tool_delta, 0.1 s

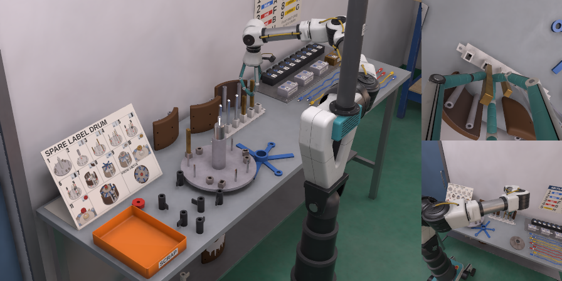R 183 1329 2332, 0 100 -1, -62 -1 -78, 5, tips 0 -18 198, 5 2 199, -3 2 199. Base. Camera 1463, 0 56 83, 100 -1 0

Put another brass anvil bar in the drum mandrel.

R540530471498503488514t500517494i477488488m524486488 B500500500
